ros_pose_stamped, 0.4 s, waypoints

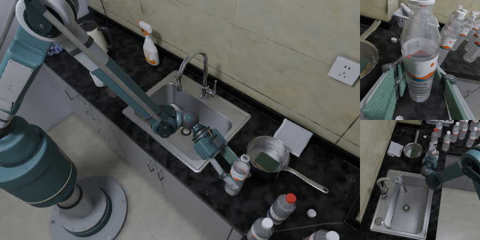R 548 -796 923, -9 -91 -40, -97 0 23, 57. Camera 152 -939 1850, 40 44 -80, 68 -73 -7
pose: {position: {x: 0.5484, y: -0.7958, z: 0.9226}, orientation: {x: 0.634, y: -0.548, z: 0.312, w: 0.447}}
gripper: {position: 0.0571}

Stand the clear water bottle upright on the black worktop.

pose: {position: {x: 0.5409, y: -0.7854, z: 0.9080}, orientation: {x: 0.601, y: -0.592, z: 0.375, w: 0.384}}
gripper: {position: 0.0523}
